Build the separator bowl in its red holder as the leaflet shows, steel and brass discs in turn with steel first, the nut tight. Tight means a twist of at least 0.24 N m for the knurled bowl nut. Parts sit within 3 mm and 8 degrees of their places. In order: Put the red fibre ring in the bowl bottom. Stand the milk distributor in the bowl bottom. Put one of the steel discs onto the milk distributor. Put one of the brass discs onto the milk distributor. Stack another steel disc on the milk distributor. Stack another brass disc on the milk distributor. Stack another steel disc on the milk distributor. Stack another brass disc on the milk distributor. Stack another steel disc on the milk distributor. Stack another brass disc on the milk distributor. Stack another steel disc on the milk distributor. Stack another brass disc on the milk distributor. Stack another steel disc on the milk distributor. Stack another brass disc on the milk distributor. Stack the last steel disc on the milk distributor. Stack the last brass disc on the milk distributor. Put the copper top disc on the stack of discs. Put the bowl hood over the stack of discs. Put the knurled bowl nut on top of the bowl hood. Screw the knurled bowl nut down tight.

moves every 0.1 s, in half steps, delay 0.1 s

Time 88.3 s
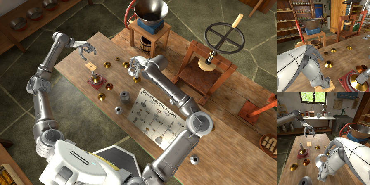C566 R487719385453587484471502596031t514518625i518583624m507548568r489547560e565681290 L411752436532587461422500437042t512490631i516409632m507453580r489456571e350723358

R401522536t502528491
R401526536t502528491e423510556
R403528534502498500500t502528491i503473490
R401528534t502528491
R403534534t502528491
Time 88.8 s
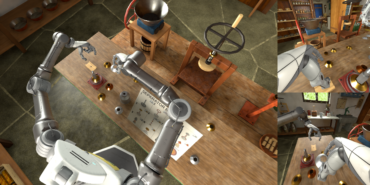C566 R462725394453587482469503595031t514518625i518583624m507548568r489547560e546684306 L411752436532586461422500437042t512490631i516409632m507453580r489456571e350723358

R405536534502500502500t502528491e406524544
R407536532502498502500t502528491
R408538526t502528491
R419540516t502528491
R440534506t502528491
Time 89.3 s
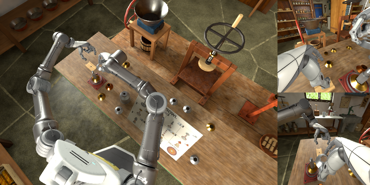C566 R433736404453586481467503594031t514518625i517583624m507548568r489547560e521690317 L411752436532586461422500437042t512490631i516409632m507453580r489456571e350723358

R464522498t502528491
R487508495t502528491
Rt502528491
Rt502528491
Rt503528491
